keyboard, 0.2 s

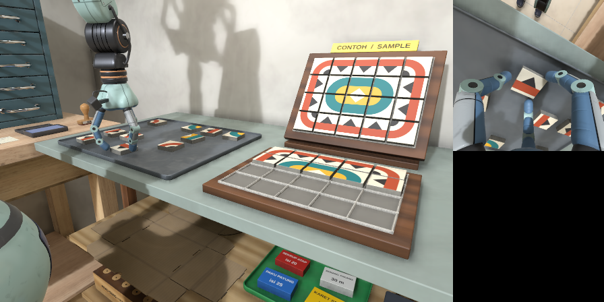R -266 202 688, 0 100 1, -76 0 65, 64, tips 0 -40 146, 35 20 147, -35 20 147. Base. Camera 229, 0 31 95, 100 1 0

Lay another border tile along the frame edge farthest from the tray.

> f6 x22 thumb 0 9 0 index -8 -5 0 middle 8 -5 0
